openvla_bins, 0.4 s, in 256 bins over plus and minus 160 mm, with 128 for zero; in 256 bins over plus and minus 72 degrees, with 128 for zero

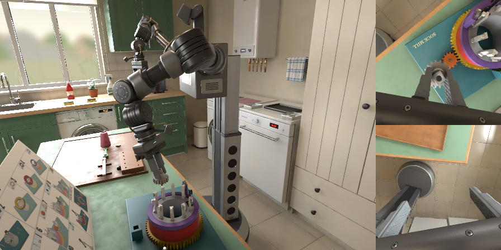R -300 -289 1382, 4 95 30, -71 -19 68, 110. L -94 161 722, 32 93 16, -43 29 -86, 23. Base. Camera 482, -4 -95 -31

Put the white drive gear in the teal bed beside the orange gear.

128 128 128 128 128 128 255 129 135 131 128 128 128 1 128 128 128
